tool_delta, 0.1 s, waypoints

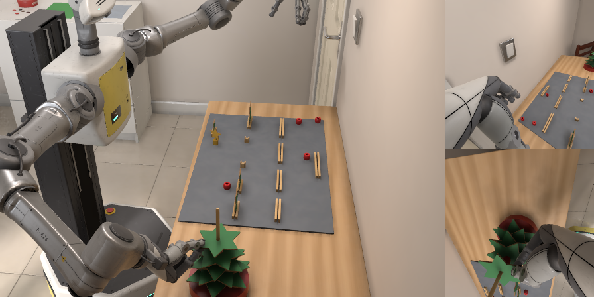R -56 747 748, 70 8 71, -6 100 -5, 0, tips 18 44 134, 19 57 135, 7 49 68, -11 47 60. L 214 543 1654, -28 90 -32, -74 0 67, 104, tips 9 10 133, 25 -112 135, 6 -113 135, -11 -113 131. Base. Camera 893, 0 55 83, 100 1 0

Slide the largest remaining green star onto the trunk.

R500510500500500500501t503513495i502486495m500500501r500500500 L500500500i500500500m500500500 B500500500
